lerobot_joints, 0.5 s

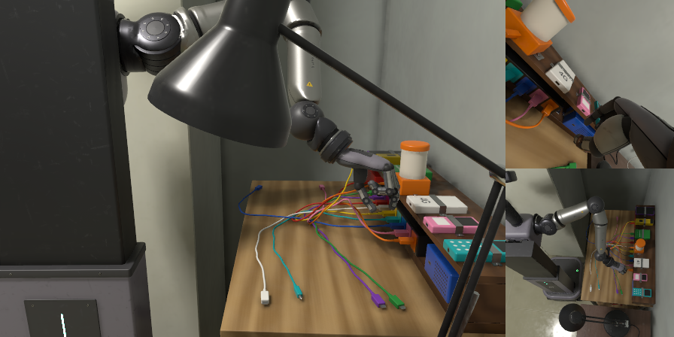R joints 143 62 -95 120 -12 50 45, -118 -571 125, -20 -22 -95, -31 -91 28, 10, tips 13 23 104, 13 56 105, 6 37 62, -8 34 55. Torso joints 830. Base. Camera -808 -349 392, 96 1 -28, 0 -100 -1
{"j1.pos": 142.5, "j2.pos": 62.3, "j3.pos": -94.8, "j4.pos": 119.8, "j5.pos": -12.4, "j6.pos": 50.0, "j7.pos": 45.4, "grip.pos": 13, "thumb_x.pos": 13.1, "thumb_y.pos": 23.1, "thumb_z.pos": 103.9, "index_x.pos": 12.6, "index_y.pos": 55.9, "index_z.pos": 105.1, "middle_x.pos": 5.5, "middle_y.pos": 36.5, "middle_z.pos": 62.0, "ring_x.pos": -8.4, "ring_y.pos": 33.6, "ring_z.pos": 55.4, "t1.pos": 829.6, "forward.pos": 0.0, "left.pos": 0.0, "turn_left.pos": 0.0}

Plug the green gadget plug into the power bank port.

{"j1.pos": 132.3, "j2.pos": 78.1, "j3.pos": -93.1, "j4.pos": 106.1, "j5.pos": -23.9, "j6.pos": 56.7, "j7.pos": 17.8, "grip.pos": 13, "thumb_x.pos": 13.5, "thumb_y.pos": 22.4, "thumb_z.pos": 104.0, "index_x.pos": 12.6, "index_y.pos": 56.3, "index_z.pos": 105.1, "middle_x.pos": 5.4, "middle_y.pos": 36.0, "middle_z.pos": 61.7, "ring_x.pos": -8.4, "ring_y.pos": 34.1, "ring_z.pos": 55.2, "t1.pos": 829.6, "forward.pos": 0.0, "left.pos": 0.0, "turn_left.pos": 0.0}
